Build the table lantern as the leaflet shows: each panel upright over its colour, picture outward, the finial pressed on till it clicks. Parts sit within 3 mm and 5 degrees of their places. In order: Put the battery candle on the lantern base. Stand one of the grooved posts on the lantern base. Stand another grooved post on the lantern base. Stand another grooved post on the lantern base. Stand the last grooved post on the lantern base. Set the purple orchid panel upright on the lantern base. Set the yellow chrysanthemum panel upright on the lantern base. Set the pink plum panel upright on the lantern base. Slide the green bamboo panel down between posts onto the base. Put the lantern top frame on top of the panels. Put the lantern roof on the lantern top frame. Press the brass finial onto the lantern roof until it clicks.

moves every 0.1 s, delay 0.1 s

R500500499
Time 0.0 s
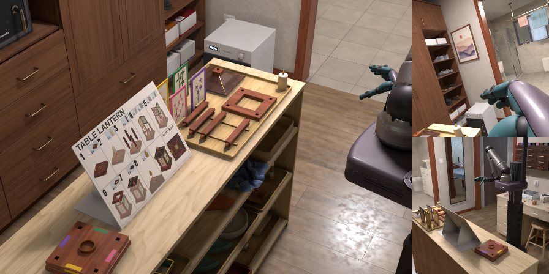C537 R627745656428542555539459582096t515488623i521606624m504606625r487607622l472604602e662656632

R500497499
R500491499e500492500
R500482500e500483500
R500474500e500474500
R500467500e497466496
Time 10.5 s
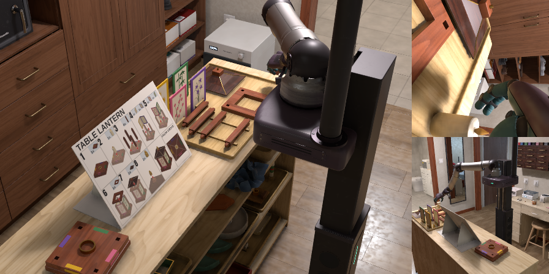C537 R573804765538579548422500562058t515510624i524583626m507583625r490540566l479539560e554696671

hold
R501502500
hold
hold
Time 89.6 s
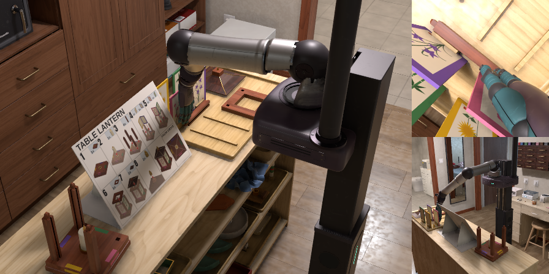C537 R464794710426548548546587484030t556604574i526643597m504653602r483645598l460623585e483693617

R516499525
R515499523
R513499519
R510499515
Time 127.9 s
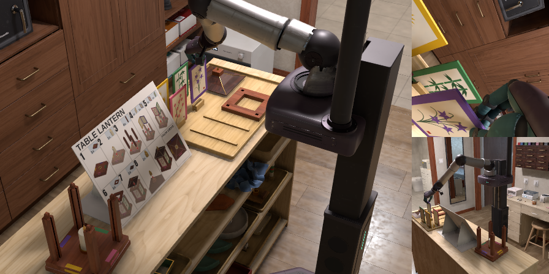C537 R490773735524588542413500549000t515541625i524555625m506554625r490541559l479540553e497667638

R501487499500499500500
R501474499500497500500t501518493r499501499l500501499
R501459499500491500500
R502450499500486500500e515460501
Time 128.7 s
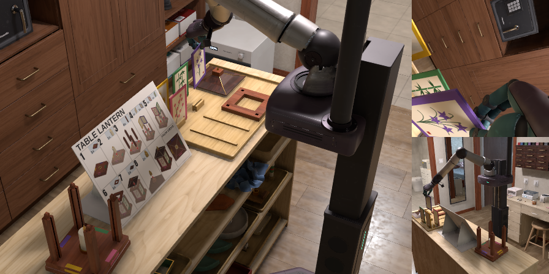C537 R490752735514588546404500528000t515541625i524555625m506554625r490542557l478542551e504649638

R496454483500475500500
R494457478500475500500m499490495r500501499
R491461473500475500500
R489464469500475499500e509478486
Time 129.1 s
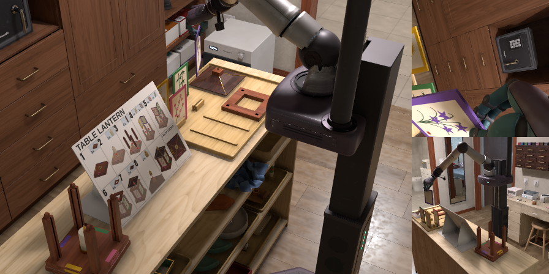C537 R488739731502587549400500503000t515541625i524555625m506554625r490542556l478542551e509641637

R488468466500475499500e508481484
R486470463500475499500
R485473462500475500500
R485475461500475500500
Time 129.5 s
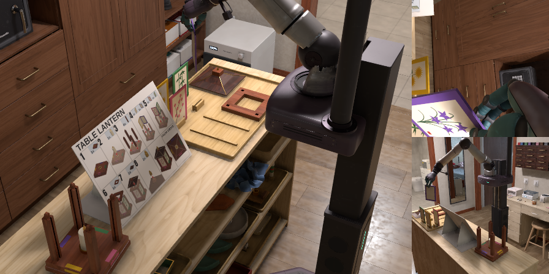C537 R484728721489587548403501475000t515541625i524555625m505554625r490543556l478542551e512633632

R484478460499475500500
R484479460499475499500
R483480459499475499500
R484481459500475499500t501517493m500489494
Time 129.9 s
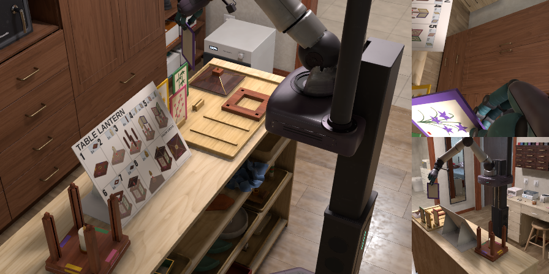C537 R478720708476587543414502449000t515541625i524555625m505554625r490543556l478542551e515628627

R484482459500475500500
R483482459500475500500
R483482460500475499500
R483482459500475499500
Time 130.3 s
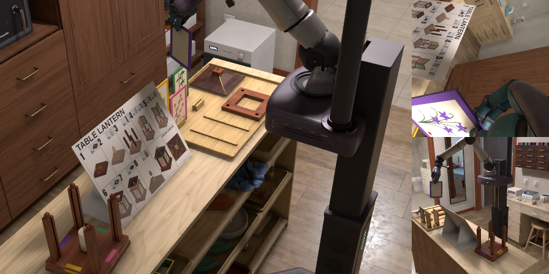C537 R472714694466587536431503427000t515540624i524555625m505553625r490543556l478542551e517624623

R482480457500477499500
R481480455499479499500
R482481457499485500500
R484483463500490500500
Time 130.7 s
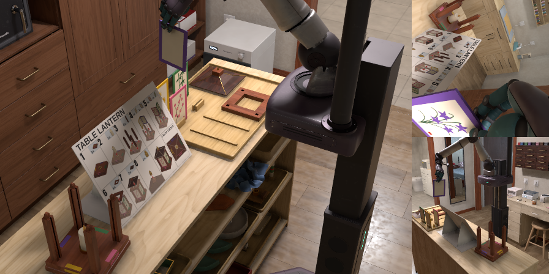C537 R466708680459587526453503412000t515540624i524555625m505553625r490543556l478542551e519621617

R490489475
R495493487500498500500
hold
R501499499
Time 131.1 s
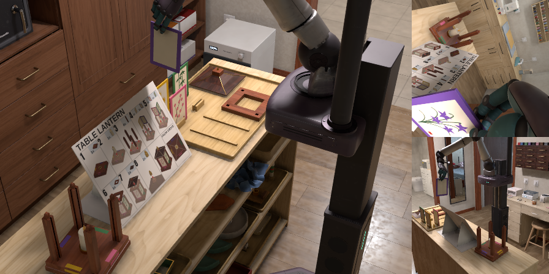C537 R461704670457587522461504408000t515540624i524555625m505553625r490543556l478542551e521618612

hold
hold
hold
R502499500t500517494i498491496
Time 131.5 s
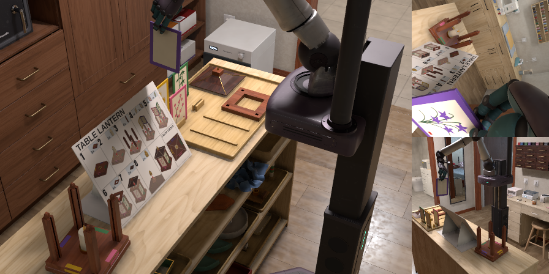C537 R461704670457588522461503408000t515540624i524555625m505553625r490543556l478542551e521618612

B500506500
B500516500
B500528500
B500538500
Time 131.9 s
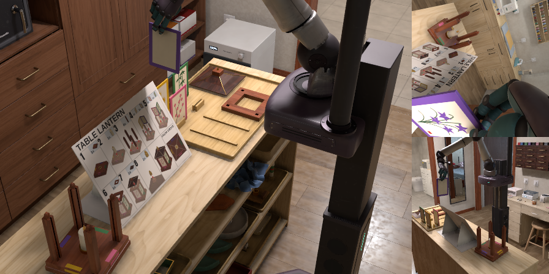C537 R459704666457588521461503408000t514540625i524554625m505553625r490543556l478542551e518618607

B500548501
B500555501
B500560500
B500563500
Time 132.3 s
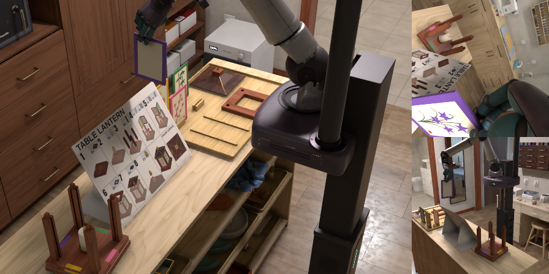C537 R449704648457588521461503408000t514540625i524554625m505553625r490543556l478542551e510618593

B500565500
B500564501
B500560501
B500554501
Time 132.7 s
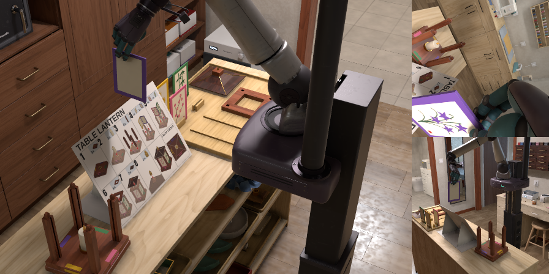C537 R435704623457588522461503408000t514540625i524554625m505553625r490543556l478542551e497618569

B500547500
B500538500
B500528500
B500517500
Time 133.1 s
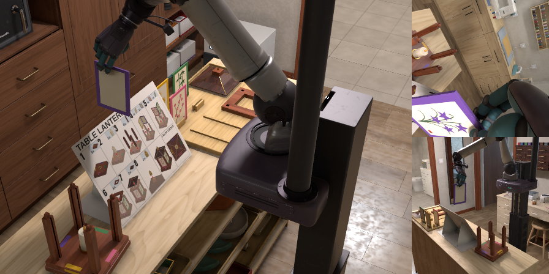C537 R426704605457588522461504408000t514540625i524554625m505553625r490543556l478542551e486618549

hold
hold
hold
hold
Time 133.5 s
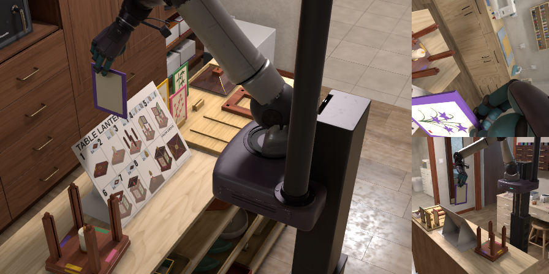C537 R426704605457588521461503408000t514540625i524554625m505553625r490543556l478542551e485618547

hold
hold
hold
hold
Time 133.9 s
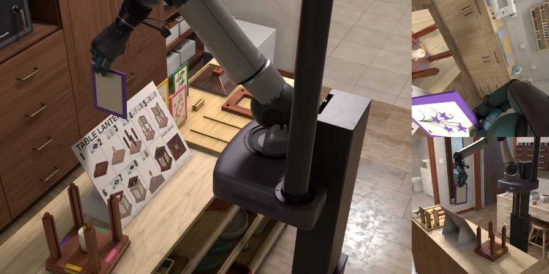C537 R425704604457588522461503408000t514540625i524554625m505553625r490543556l478542551e485618547

R497502490500497500500
R492506479500494500500
R488508471500488500500
R487509470500483499500
R487509471500478499500
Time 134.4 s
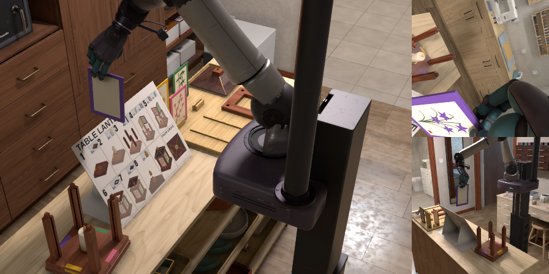C537 R423706599456588519466503406000t514540625i524554625m505553625r490543556l478542551e484618545

R488509473500476499500
R489508474500475499500
R489507474500475499500
R488508474500475499500
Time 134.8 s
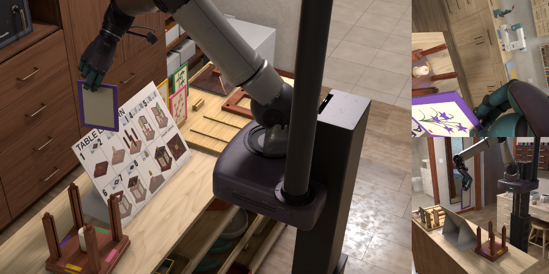C537 R418709589453588506495504400000t514540625i524554625m505553625r490543556l478542551e480622546

R488508474500475499500
R488508474499475499500
R488508474499475499500
R488508473500475499500
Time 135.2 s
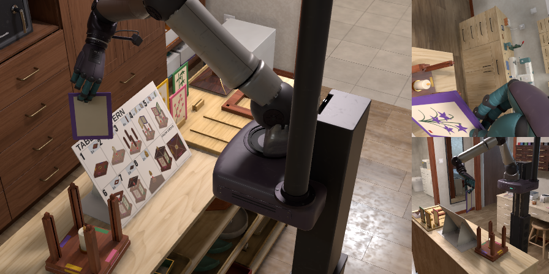C537 R414712579454589493523504403000t514540625i524554625m505553625r490543556l478542551e475627546

R488508473500475499500
R488508473500475499500
R487508474500475498500
R487508474500475498500
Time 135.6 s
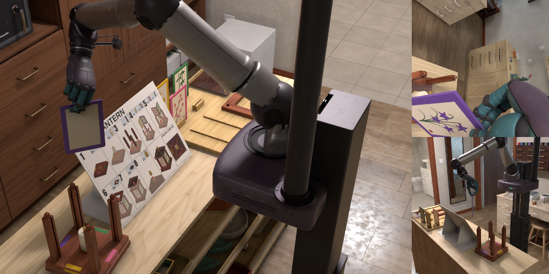C537 R410714571459589482546503411000t514540625i524554625m505553625r490543556l478542551e471631545

R487508474500475498500
R487508474500475499500
R487508473500475499500
R488509474500475499500
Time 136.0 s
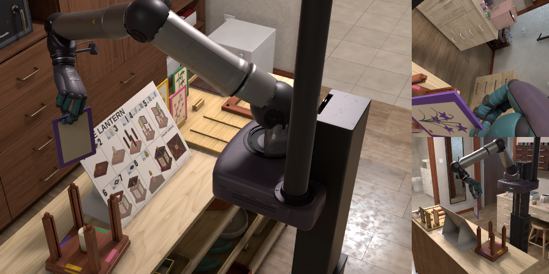C537 R405718561468590470572502430000t514540625i524554625m505553625r490543556l478542551e464640543

R488509473500475498500
R487510473500475498500
R486511471500476499500
R485514468499479499500e485532496
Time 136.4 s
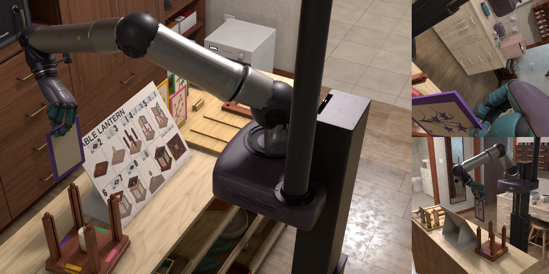C537 R401721553478591464587501450000t514540625i524554625m505553625r490543556l478542551e460647542

R485517466499484499500e487530500
R488520473500490500500e489525502
R493521483500495500500
R498516492
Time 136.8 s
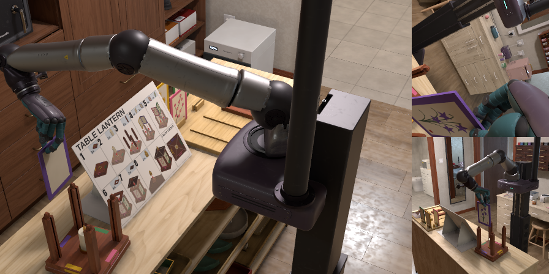C537 R396727542487591460595500470000t514540625i524554625m505553625r490543556l478542551e456657541

hold
hold
hold
hold
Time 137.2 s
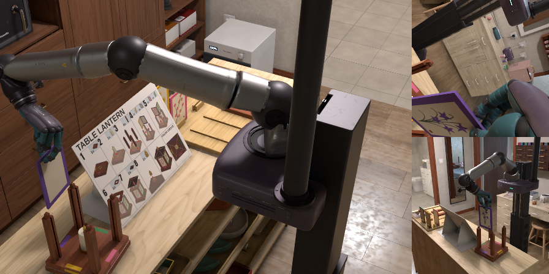C537 R396730540488591459595500470000t514540625i524554625m505553625r490543556l478542551e455659541

hold
hold
R502499501
R503499502
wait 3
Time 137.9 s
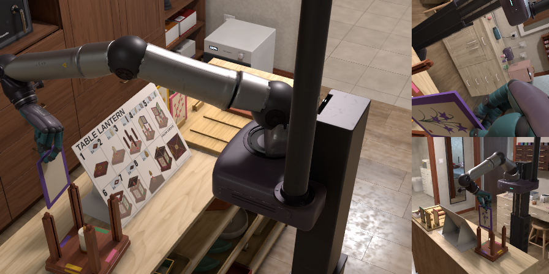C537 R396730541488591459595500470000t514540625i524554625m505553625r490543556l478542551e455659541

hold
R502500500
R503502500501501501500
R503505500
R504506500502501502500
R504506501502501502500
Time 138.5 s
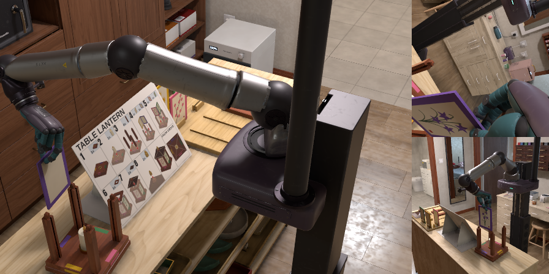C537 R396731540487591460595500470000t514540625i524554625m505553625r490543556l478542551e455658540

R504506501
R503506501501501501500
R502506501
R502506500
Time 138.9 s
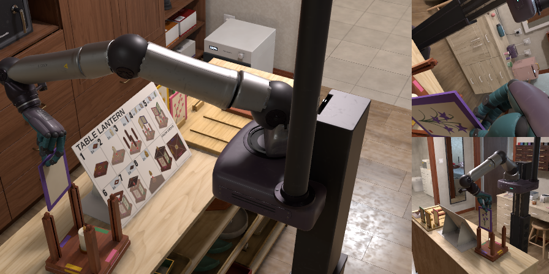C537 R396734541485591462595502469000t514540625i524554625m505553625r490543556l478542551e456657539

R502506500
R502506500
R502506500
R502506501
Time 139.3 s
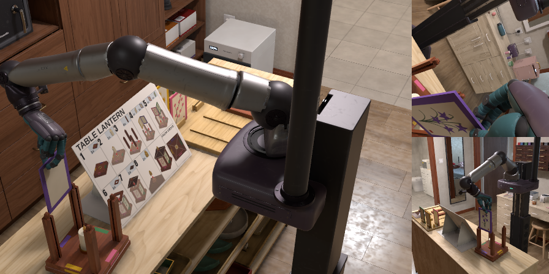C537 R396736541485591462595503468000t514540625i524554625m505553625r490543556l478542551e455658539

hold
hold
hold
hold
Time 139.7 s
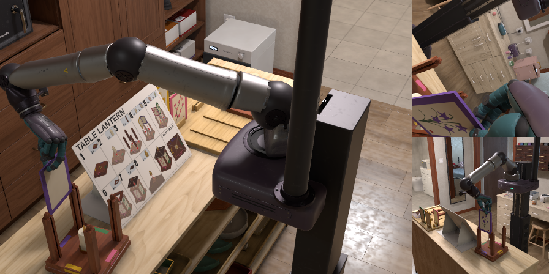C537 R396738541485591462595503468000t514540625i524554625m505553625r490543556l478542551e455659539

R502508500
R502518500
R502530500
R501537500
R501542500
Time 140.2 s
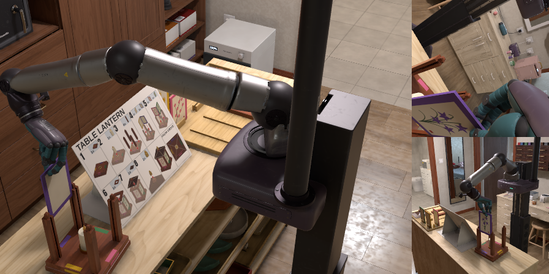C537 R396743541485591462595502468000t514540625i524554625m505553625r490543556l478542551e454661539

R502545500
R502546500
R502546500
R502545501
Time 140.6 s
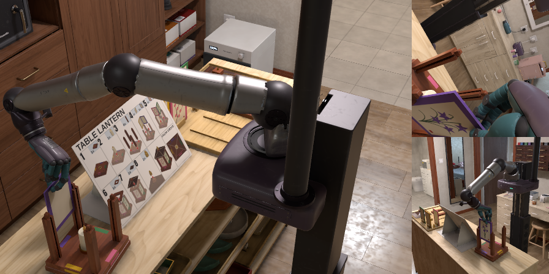C537 R396757540485591462595502468000t514540625i524554625m505553625r490543556l478542551e452670540

R502542501
R502535501
R502527500
R502516500
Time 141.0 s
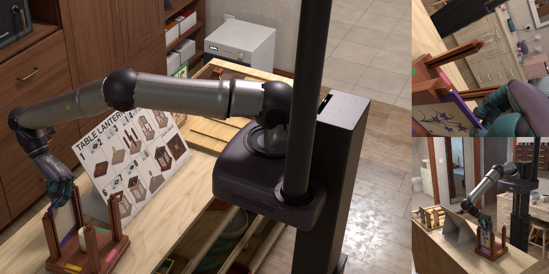C537 R396772541485591462595502468000t514540625i524554625m505553625r490543556l478542551e450683541

R502508500
hold
Rt499517494
R501499500501500500500
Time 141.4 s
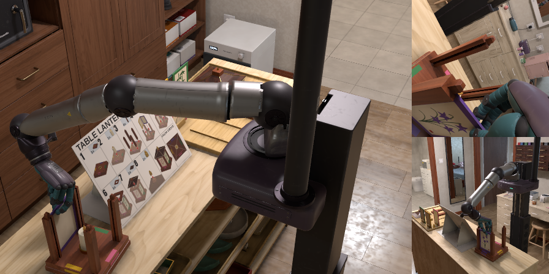C537 R396776541485591462595503468000t514540625i524554625m505553625r490543556l478542551e450685542

hold
hold
hold
Rt500509497i499496498m500495497
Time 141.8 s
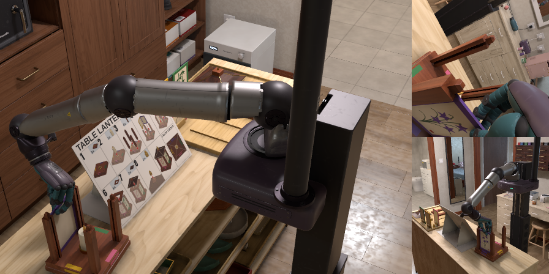C537 R396776540485592463595503468000t514539625i524554625m505553625r490543556l478542551e450685541

R502499501t501500500i500499500m500499500
Rt500498500i500502500m500502500
Rt500496500i500504500m500504500
R502499500t500489499i500512500m500511500r500499502l500499501
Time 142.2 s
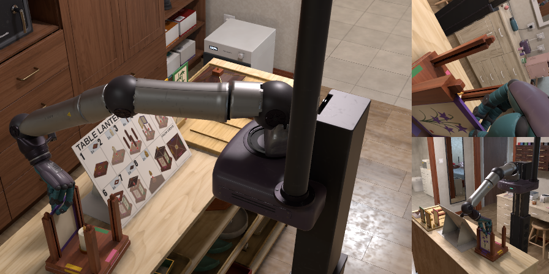C537 R396776541485592463595503468004t514537625i524556625m505555625r490543556l478542551e450685541

Rt500491499i500510500m501510500r500497503l500500503
Rt500494499i500505500m501506500r500498506l500499504
Rt500499500r500499504l501497504
Rm501500500l501498504
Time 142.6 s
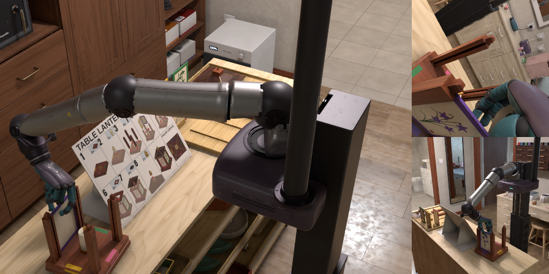C537 R396776541485592463595503468021t514528624i524565625m506564625r490540561l478541555e450685541

Rr500500502l501499504
Rr500500502
Rr500500502
R503492502t501497500i500504500m500504500r500500502
R504481505r500500502
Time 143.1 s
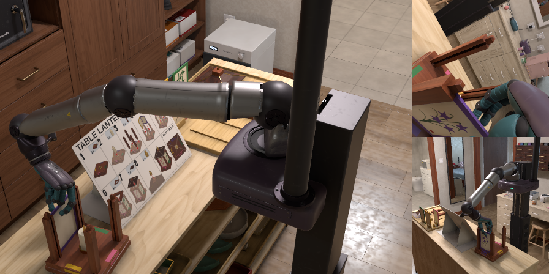C537 R396776541485592463595503468021t514529624i524565625m506564625r490540564l479539559e450684541

R506467510
R507455515r500500501e504465504
R510450521501504500500t500499500
R512452528503510499500
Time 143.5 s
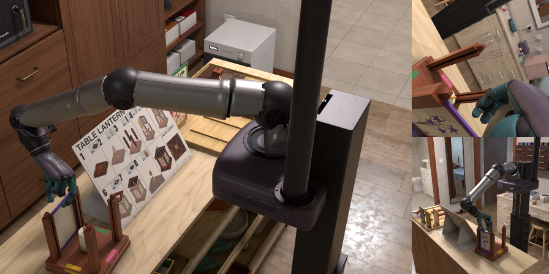C537 R397765544485592463595503468027t515526624i524568625m506568625r490540566l479539559e451673542

R513459531504516498500
R513468531505520497500
R512476529505522496500
R511482528505523496500
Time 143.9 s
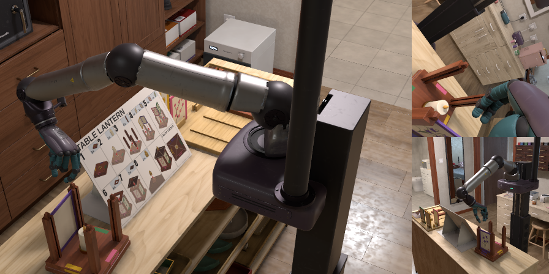C537 R401753554481593470588503452028t515525624i524568625m506568625r490540566l479539559e455661544

R511485528505523496500
R511486529504524496500
R511487529504524496500
R510488529504524496500
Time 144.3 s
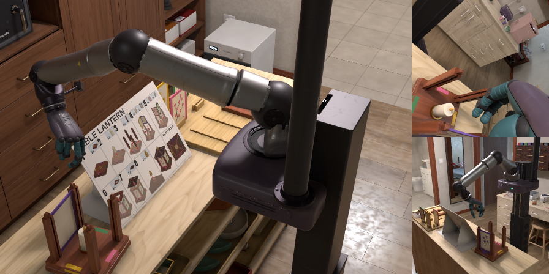C537 R403748562479596479575502434028t515525624i524568625m506568625r490540566l479539559e456657546

R511489529504523496500
R511490529503523496500
R511491529502524496500
R510492530502524496500
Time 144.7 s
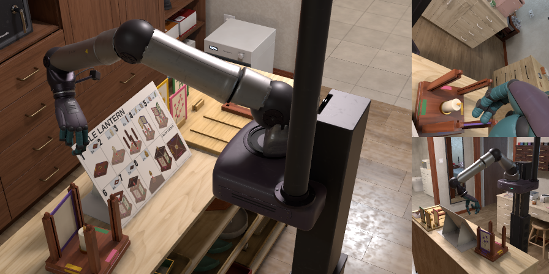C537 R406745572479597489555502416028t515525624i524568625m506568625r490540566l479539559e459652549

R510493530502524496500
R510493530502524495500
R510493530501524495500
R510493530501524495500
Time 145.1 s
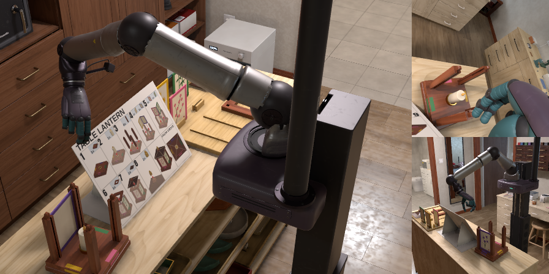C537 R409743582482598497530502405028t515525624i524568625m506568625r490540566l479539559e460650553

R510494530500524496500
R510494530500523496500
R510494530499523496500
R510494530499523496500
